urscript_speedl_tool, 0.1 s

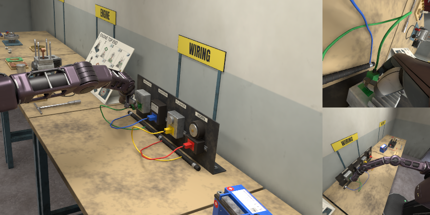R -74 602 1522, 65 57 51, -75 35 56, 2, tips 28 32 101, 12 56 106, 5 38 53, -9 36 47, -18 35 42. Base. Camera 1468, 2 37 93, 100 -6 0

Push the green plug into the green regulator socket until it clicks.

speedl(in_tool([0.000, -0.004, 0.008, 0.00, 0.00, 0.00]), a=5)
rq_move(255)
set_thumb([0.000, 0.000, 0.000])
set_index([0.000, 0.000, 0.000])
set_middle([0.000, 0.000, 0.000])
set_ring([0.000, 0.000, 0.000])
set_little([0.000, 0.000, 0.000])
set_base([0.000, 0.000, 0.00])
